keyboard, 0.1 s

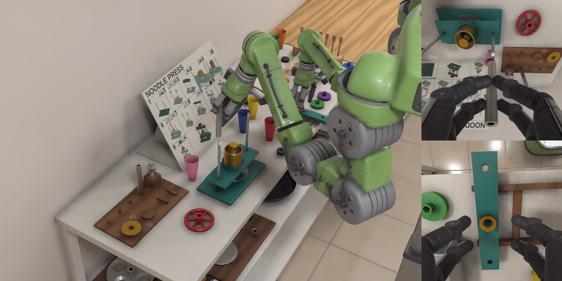R 352 1149 1698, -1 100 0, -54 -1 -84, 52, tips 18 -34 147, 18 33 146, -18 34 146, -18 -34 146. L 49 891 1267, -32 92 22, -56 0 -83, 0, tips 18 8 145, 18 -7 144, -18 -14 147, -18 14 146. Base. Camera 1216, 1 62 79, 100 -1 0

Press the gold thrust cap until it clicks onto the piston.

R> d1 f2
